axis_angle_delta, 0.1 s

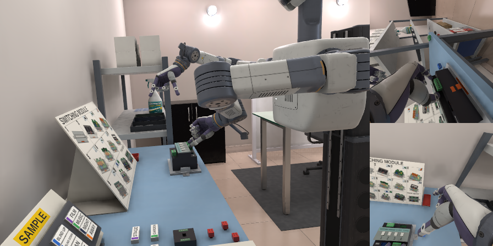R 516 -298 274, 12 48 -87, 97 -25 0, 71, tips 16 -12 123, 15 105 124, 7 43 74, -9 40 66, -22 39 60. L 426 -176 83, 81 -1 -59, 2 100 2, 26, tips 15 -18 124, 15 -75 125, 7 -43 74, -10 -40 66, -22 -39 59. Base. Camera 560 860 351, -11 -98 -18, -99 12 -6

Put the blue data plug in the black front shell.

right position: 0.4 -0.3 0.6; rotation: -0.18 0.26 -0.95 0.8; gripper: 6.9; thumb: -0.1 0.6 0.0; index: 0.0 -0.6 0.0; middle: 0.0 0.0 0.0; ring: 0.0 0.0 0.0; little: 0.0 0.0 0.0
left position: 0.1 0.2 0.8; rotation: -0.26 0.36 0.90 0.6; gripper: 2.6; thumb: 0.0 0.0 0.0; index: 0.0 0.0 0.0; middle: 0.0 0.0 0.0; ring: 0.0 0.0 0.0; little: 0.1 0.0 -0.1
base: 0.0 0.0 0.0
